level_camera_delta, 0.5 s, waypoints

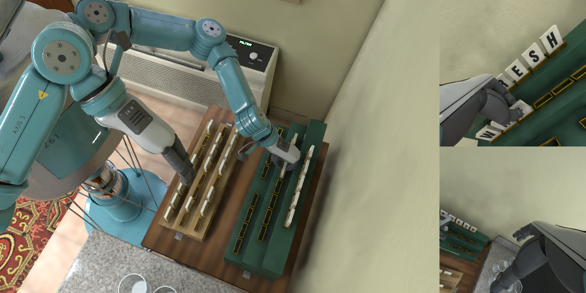R -107 512 244, 0 100 0, 80 0 -60, 96, tips 15 -12 123, 21 106 124, 4 106 125. L 184 947 407, 10 99 -4, -95 11 31, 1, tips 15 -34 124, 16 -56 126, 6 -45 63. Base. Camera 1148, -2 89 45, 100 2 0

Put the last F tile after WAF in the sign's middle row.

L493463499500500500508t500505500i499493500m500501508 B500500500
